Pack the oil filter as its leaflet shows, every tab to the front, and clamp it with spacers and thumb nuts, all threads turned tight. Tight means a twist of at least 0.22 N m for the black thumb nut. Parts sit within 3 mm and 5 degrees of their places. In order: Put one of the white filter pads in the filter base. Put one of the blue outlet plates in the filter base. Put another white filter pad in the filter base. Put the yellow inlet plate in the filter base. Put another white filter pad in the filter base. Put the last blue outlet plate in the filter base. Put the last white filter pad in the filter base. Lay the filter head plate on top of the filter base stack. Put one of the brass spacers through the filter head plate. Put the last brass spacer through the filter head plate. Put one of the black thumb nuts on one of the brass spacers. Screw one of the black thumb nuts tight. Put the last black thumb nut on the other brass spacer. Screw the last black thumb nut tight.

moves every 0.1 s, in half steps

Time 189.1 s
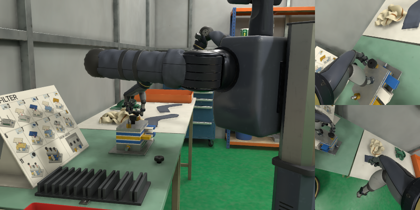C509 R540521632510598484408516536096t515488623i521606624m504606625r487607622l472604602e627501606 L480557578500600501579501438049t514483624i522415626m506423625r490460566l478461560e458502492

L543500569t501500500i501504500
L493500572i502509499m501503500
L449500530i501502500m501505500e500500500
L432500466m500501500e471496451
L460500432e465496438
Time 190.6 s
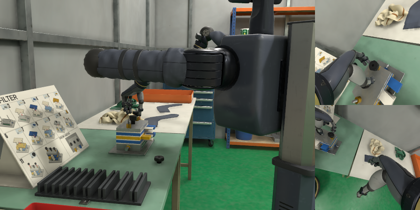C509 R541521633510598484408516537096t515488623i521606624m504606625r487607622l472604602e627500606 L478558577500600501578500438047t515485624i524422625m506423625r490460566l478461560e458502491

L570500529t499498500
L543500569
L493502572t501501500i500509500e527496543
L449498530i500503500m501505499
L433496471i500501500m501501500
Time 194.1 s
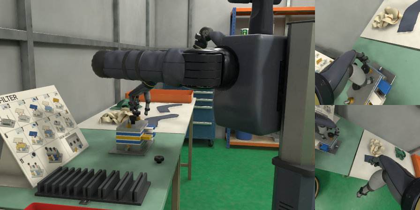C509 R541521633510598483408516536096t515488623i521606624m504606625r487607622l472604602e627500606 L483558586500600500578500438048t514483625i524421625m506420625r490460566l478461560e462503498

L464500550i500503500m501506499e515498521
L473500521i500501500m500501500e504498505
Li500499500e500502500
hold
hold
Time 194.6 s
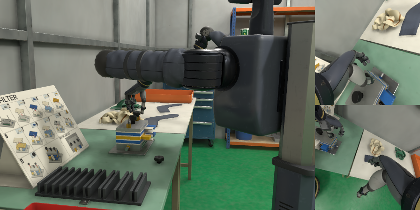C509 R541521633510598483408516537096t515488623i521606624m504606625r487607622l472604602e627500606 L478558591500600500578500437047t515484624i524422625m506422625r490460566l478461560e464503501

hold
hold
L473500465
L455498433
L489500425t494499500
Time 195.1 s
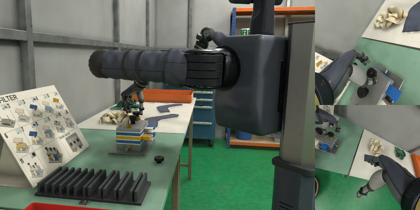C509 R542522633510598483408516537096t515488623i521606624m504606625r487607622l472604602e627500606 L474558582500600501578500438052t519489625i524422625m506422625r490460566l478461560e459503494

L536500440t491493500e487494472
L564502498e513492528
L558500553t500499500
L520500572i500508500
L469502556i500505500m501506499
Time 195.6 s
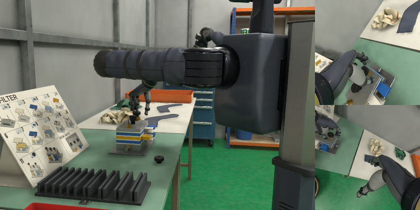C509 R542522634510598483408516537096t515488623i521606624m504606625r487607622l472604602e627500606 L482558588500600500578500438047t515484624i524422625m506421625r490460566l478461560e463503500

L436498502i500501500
Re500498500 L439500447e466496439
L486500428e470490444
L536500440t492492499
L567500498t498497499
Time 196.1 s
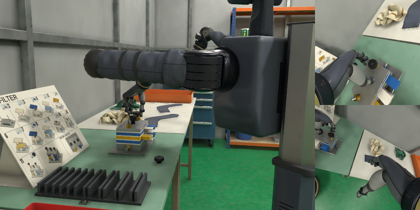C509 R541521633510598484408516537096t515488623i521606624m504606625r487607622l472604602e627500606 L479558577500600501578501438048t515484624i523418625m506423625r490460566l478461560e458502491

L560500554t500499500m500499500
L519502571i501508500
L469500556i500505500m501506499
L436498502i500501500e487494479
L440500449
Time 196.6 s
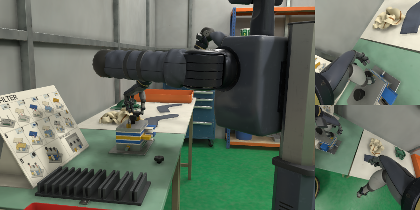C509 R542522634510598483408516537096t515488623i521606624m504606625r487607622l472604602e628500606 L476558587501600500578500437051t522488625i524423625m506422625r490460566l478461560e462503498

L486500428i500499500
L536502440t491493499
L567502498t497497499
L558500553t500499500e536500567
L517500572i501508500e533496556
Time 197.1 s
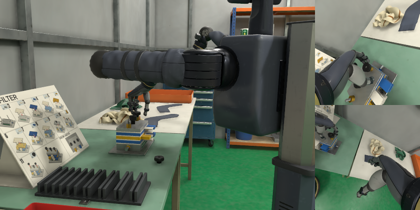C509 R541521633510598483408516536096t515488623i521606624m504606625r487607622l472604602e627500606 L484558584500600500578500438049t514484624i524421625m505418626r490460566l478461560e461503497

L470500557t501501501i500505500
L438498501i500501500
L439500447
L486502428
L537502442t492492499e488494476
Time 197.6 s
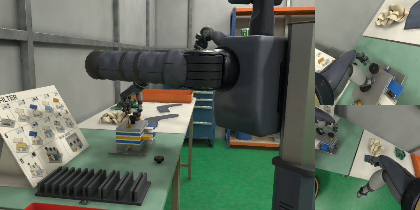C509 R541521633510598483408516537096t515488623i521606624m504606625r487607622l472604602e628500606 L476558578500600501578500437048t516486625i524423625m506423625r490460566l478461560e458503492

Re500500500 L567500498t498497499e515494529
L561500553e536500567
L517502572i501508500e533504556
L467500557i500505500e514502522
L436498499t501500500i500501500e486502478
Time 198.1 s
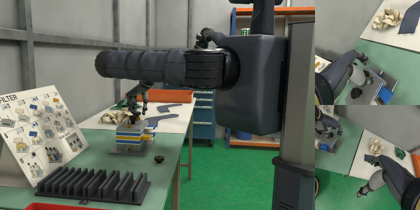C509 R542522634510598483408516537096t515488623i521606624m504606625r487607622l472604602e627500606 L479559589500600500578500437046t515484624i524423625m506422625r490460566l479461560e463503500

L442496447e466498442
L486500428t496498500e470494444
L534500442t492493500
L564502498
L560500554t500499500
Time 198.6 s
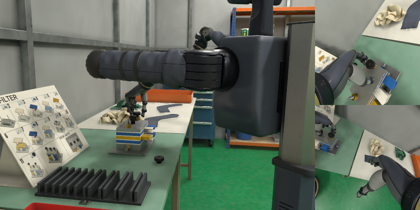C509 R541521633510598484408516536096t515488623i521606624m504606625r487607622l472604602e627500606 L481559580500600501579501438051t514484624i523416626m505419625r490460566l478461560e459503493

L519500571t501500500
L469500556i500504500
L436498499i500501500e486498478
L440500449e465492438
L486500428e469496442
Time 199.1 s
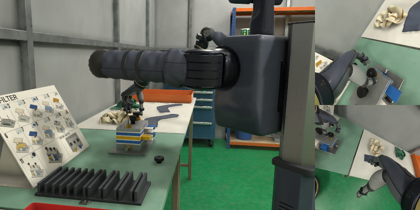C509 R542522633510598483408516537096t515488623i521606624m504606625r487607622l472604602e628500606 L474559582500600500578500438051t520489625i524423625m506423625r490460566l478461560e460503495

L536500440t491493500e485496471
L565500499
L558502553t499499500
L520502572
L471500559i500506500
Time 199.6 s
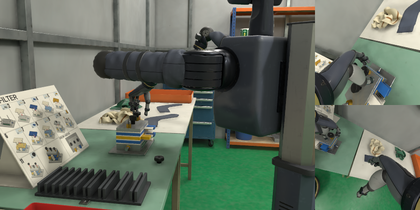C509 R541522633510598483408516536096t515488623i521606624m504606625r487607622l472604602e627500606 L482559588500600500578500438046t514483624i524422625m506422625r490460566l479461560e463503500

L436498502i500501500e486500478
L439500447t501501500e466494442
L486502425i500499500e470492444
L532502436t490497500
R496498498 L561500495500500500500t494497500
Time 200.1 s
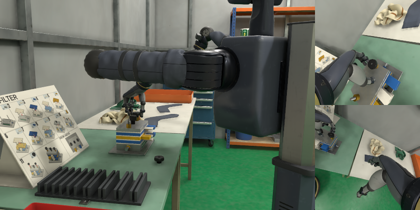C509 R541521632510598484408516537096t515488623i521606624m504606625r487607622l472604602e627501606 L479559577500600501579501438050t517485625i523418626m506423625r490460566l478461560e458503491

L559498547t498499500
R507502505 L523500546i501507500
L483500517i501509500
R507498499 L472498498i500502500m501505500
R498498494 Li501500500
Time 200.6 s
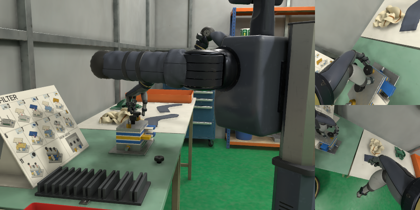C509 R542521633510598483408516537096t515488623i521606624m504606625r487607622l472604602e628500606 L480559583500600500578500438046t515484625i524424626m506423625r490460566l478461560e460504496

R495500497 L493502498m501500500
L498502501i500499500m500499500
Lt500496500i500505500m500504500
Lt500488500i500513500m500512500
Lt500488500i500513500m500512500
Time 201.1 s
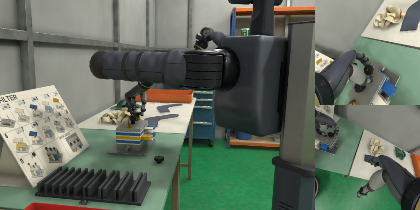C509 R542521633510598483408516537096t515488623i521606624m504606625r487607622l472604602e627500606 L479559583500600500578500438032t515477625i524431626m507429626r490460566l478461560e460504496

Lt500488500i500512500m500512500
Lt501494498i499505498m499504498r500500499l500500499
Lt502477493i498511496m499511495r500500497l501499498
Lt504463484i497518493m499517491l501500497
Lt505460482i497520492m499520491r500500497l501499497
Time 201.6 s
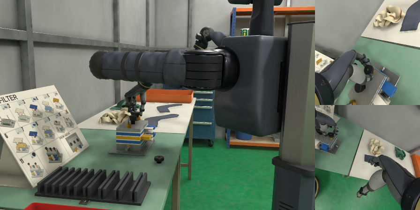C509 R541521633510598483408516537096t515488623i521606624m504606625r487607622l472604602e627500606 L479559583500600500578500438026t515474624i525434626m506431625r490460564l479461558e460504496

Lt505459482i496522492m499522491r500500497
Lt505460482r500500497l501500498
Lr500500497l500500498
Lr500500497l500500498
hold
Li497523492r500499497l500499498
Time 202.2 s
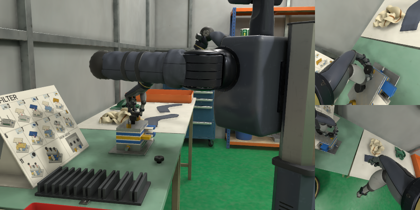C509 R541521633510598483408516537096t515488623i521606624m504606625r487607622l472604602e627500606 L479559583500600500578500438026t514474624i524434625m505432625r490460559l479460554e460504496

L499498498500500500500
L497498497500506500500
L499498498500534500500r499499499l500499498e486496475
L499498498500564500500
L499498498500578500500
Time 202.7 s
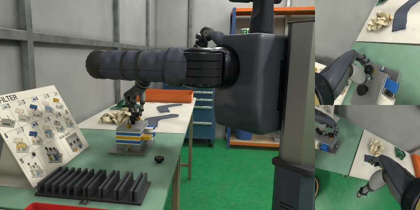C509 R541521633510598483408516537096t515488623i521606624m504606625r487607622l472604602e628500606 L479559583500600500560500420025t520474625i525434626m504433625r490459557l478459551e458503490

Re502502499 L502500499500580500500t499459481m501519491r500498499e481500453
L503498500502580499500t495460482i496523491m501518492
L503498500502574499500
L502498499502546499500t493460482
L502498499
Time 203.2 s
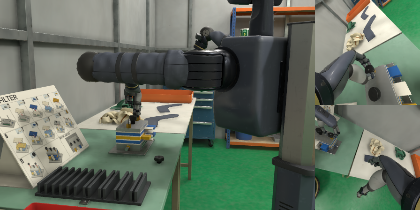C509 R541521633510598483408516537096t515488623i521606624m504606625r487607622l472604602e628500606 L478559583500600500501500400024t523474624i524434626m505435625r490457556l478458551e454505482

L502498499500504500500t492460481m500517492
hold
Lt491460481
hold
Lt490460481
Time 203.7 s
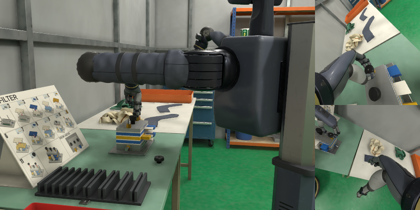C509 R541521633510598483408516537096t515488623i521606624m504606625r487607622l472604602e628500606 L479559583500600500500500400024t521474624i524434626m504434625r490457556l478458551e454505482

hold
L502498499
Lt490460481
hold
hold
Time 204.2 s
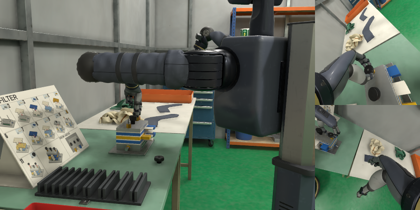C509 R541521633510598483408516537096t515488623i521606624m504606625r487607622l472604602e628500606 L479559583500600500500500400025t517474624i524434626m504433625r490457556l478458551e454505482

Lt492460481i497522491m501520491
L497496500501510502500
L496498501498538501500
L496498501498564501500
L497496500503556500500
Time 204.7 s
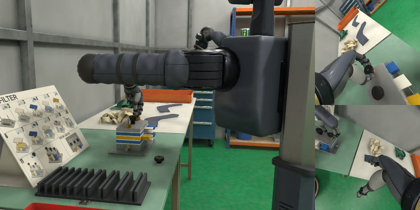C509 R542521633510598483408516537096t515488623i521606624m504606625r487607622l472604602e628500606 L479559583500600499475499403025t516474624i524435625m505433625r490457556l478458551e454507483

L496496501503528500500
hold
hold
L499498498500500500500t494470489i498515495m501514494
L500500497t497491498i500504499m501504499
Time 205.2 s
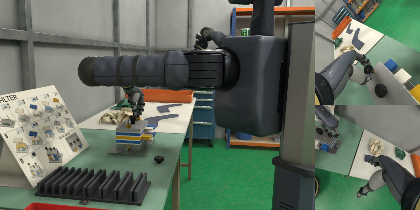C509 R541521633510598483408516537096t515488623i521606624m504606625r487607622l472604602e628500606 L479559583500600501465500406025t516474624i524434625m505432626r490457556l478458551e454508483

Lt500501500i500499500m500499500
Lt500502500i500498500m499498500
Lt499503500i500497500m499497500
Lt499505500i500496500m500497500
Lt499507500i500493500m501493500r500502503l500501501
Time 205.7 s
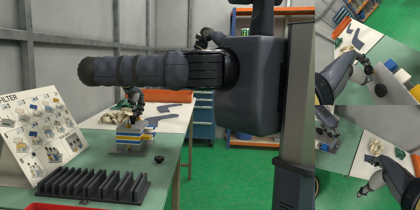C509 R541521633510598483408516537096t515488623i521606624m504606625r487607622l472604602e628500606 L479559583500600500465500406033t516478625i524430626m505428626r490457556l478458551e454508483

Lt499504500i500495500m501496500r500502506l500502505
Lm501499500r500501505l500501504
Lt500499500r500500503l501501506
Lt500499500r500500502
Lr500500502l501501504
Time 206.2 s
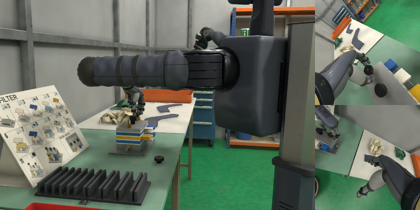C509 R541521633510598483408516537096t515488623i521606624m504606625r487607622l472604602e628500606 L479559583500600500465500406041t515481625i524425626m506426626r490459562l479461557e454508483

Lr500500502l500500502
L500500500r500500502
Lr500500502
hold
L500500500r500501501
Lr500501501
L502488496t500507500i500492500m500492500
L505468490500502500500t500511500i500489500m500489500e496476493
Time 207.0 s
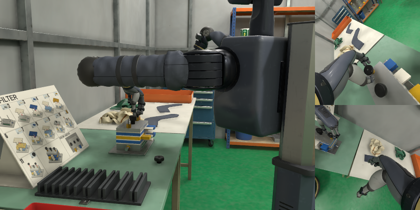C509 R541521633510598483408516537096t515488623i521606624m504606625r487607622l472604602e628500606 L479558582500600500465500406043t515482625i524424626m506424626r490460566l478461559e454508482

L514462467500510500500
L529474433500526500500
L537494408500538500500
L539514398499546498500
L538530396499548498500
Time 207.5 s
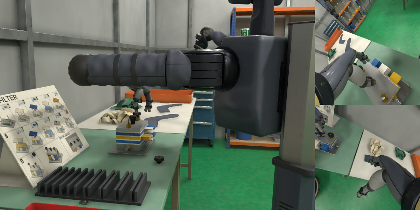C509 R541521633510598483408516537096t515488623i521606624m504606625r487607622l472604602e628500606 L487554564499600501441500419062t515492625i524415626m506415626r490460566l478461559e451507469

L539536398499548498500e493516437
L540540400497546500500
L540542400499544498500
L539544404499540498500
L538546409499534498500
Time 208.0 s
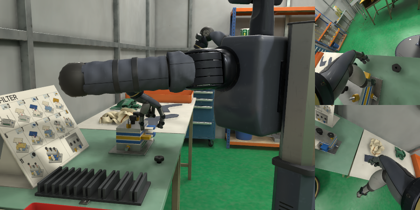C509 R541521633510598483408516537096t515488623i521606624m504606625r487607622l472604602e628500606 L498565536500600501414500450062t515492625i524415626m506415626r490460566l478461559e450512452

L534546420497526500500
L527542437497516500500e504504465
Re496508501 L520534459499510498500
L510526478
L505518490500502500500
